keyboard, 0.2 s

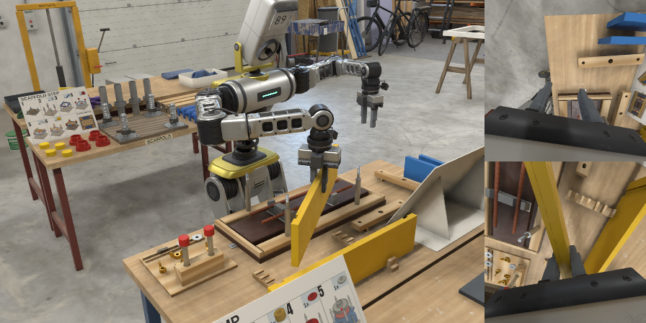R 191 571 1144, 0 100 0, 93 0 -36, 18. L 478 574 1710, 0 100 -1, 35 0 -94, 50. Base. Camera 1604, -2 39 92, 100 5 0

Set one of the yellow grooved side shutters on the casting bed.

R> a3 r8 w15 q12 x18
